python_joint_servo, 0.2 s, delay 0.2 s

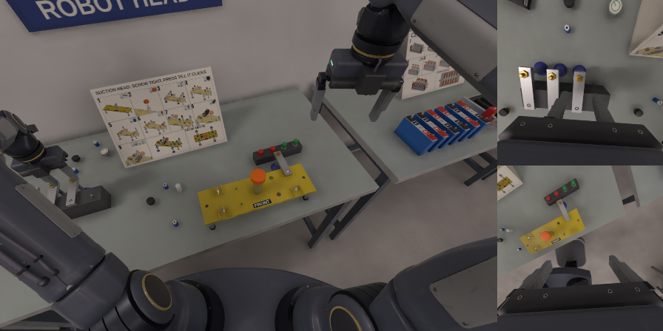R joints -12 11 13 78 -21 100 23, 406 -181 1286, 0 0 -100, 0 -100 0, 110. L joints 38 35 -11 69 -7 62 -22, 419 596 990, 0 -1 -100, 37 -93 1, 46. Torso joints 590. Base. Head 1 54. Camera 46 4 1595, 59 1 -81, 3 -100 0
right.servo_j([-0.215, 0.186, 0.223, 1.365, -0.361, 1.737, 0.403])
right.gripper.move(0.110)
left.servo_j([0.655, 0.615, -0.200, 1.201, -0.130, 1.085, -0.386])
left.gripper.move(0.046)
torso.move(0.590)
base.move(0.000, 0.000, 0.000)
head.move(0.026, 0.938)

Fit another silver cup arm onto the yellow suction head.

left.servo_j([0.667, 0.628, -0.200, 1.191, -0.129, 1.075, -0.393])
